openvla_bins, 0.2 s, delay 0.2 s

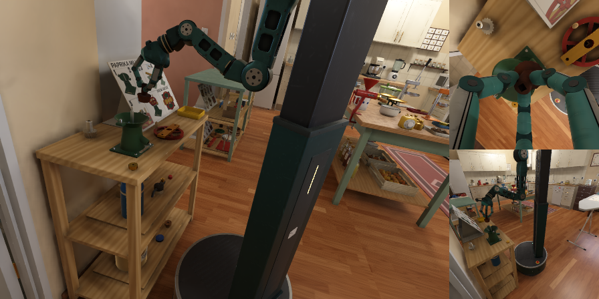R -286 -228 860, -47 79 40, 88 40 25, 16, tips 0 -17 151, 15 9 151, -13 8 151. Base. Camera 438, 15 -89 -43

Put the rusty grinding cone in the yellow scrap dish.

138 122 164 128 147 136 2 128 128 128 128 128 128 128 128 128 128 128 128
